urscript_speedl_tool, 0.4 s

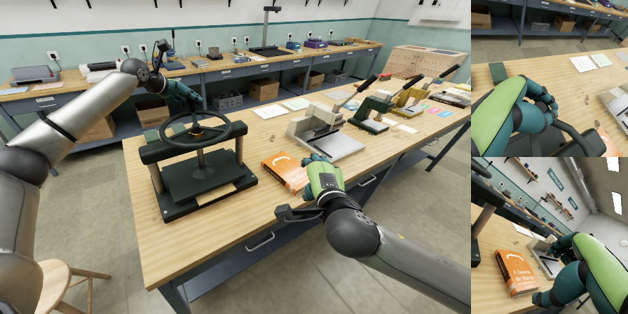R 192 374 360, 7 79 61, 10 -61 79, 73, tips 15 3 125, 21 90 126, 4 91 125, -12 91 122, -28 93 108. L -133 274 657, 79 61 9, 26 -20 -94, 0, tips 18 -46 122, 24 -58 125, 6 -56 125, -10 -40 66, -22 -39 59. Camera 583, 0 63 78, 100 0 0

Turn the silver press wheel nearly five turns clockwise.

speedl(in_tool([-0.001, 0.000, 0.001, 0.00, 0.00, 0.00]), a=5) # right
rq_move(61) # right
set_thumb([0.000, 0.000, 0.000]) # right
set_index([0.000, 0.000, 0.000]) # right
set_middle([0.000, 0.000, 0.000]) # right
set_ring([0.000, 0.000, 0.000]) # right
set_little([0.000, 0.000, 0.000]) # right
speedl(in_tool([0.106, 0.178, 0.192, 0.00, 0.00, 0.00]), a=5) # left
rq_move(254) # left
set_thumb([-0.007, 0.022, 0.007]) # left
set_index([0.000, 0.000, 0.000]) # left
set_middle([0.000, 0.000, 0.000]) # left
set_ring([0.000, 0.000, 0.000]) # left
set_little([0.000, 0.000, 0.000]) # left
